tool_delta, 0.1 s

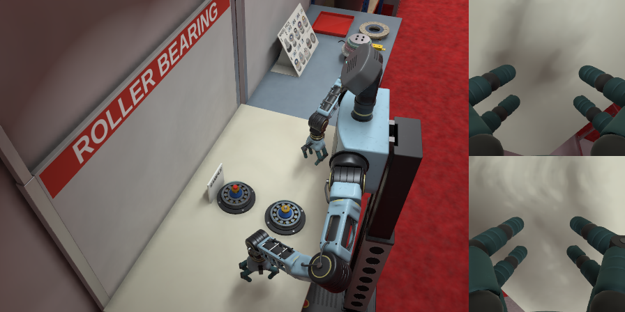R 297 1438 1342, -1 100 -1, -67 0 74, 47, tips 18 -31 131, 19 32 131, -19 31 131, -19 -31 131. L 16 1416 739, 0 100 0, 99 0 12, 59, tips 19 38 120, 19 -38 120, -19 -38 120, -19 38 120. Base. Camera 1499, -4 72 69, 100 5 0

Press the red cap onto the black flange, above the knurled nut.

R495502512500499499499t500500500i500499500m500500501r500500500 L500500500500500500501t500500500i500500500m500500500r500500500 B500500500
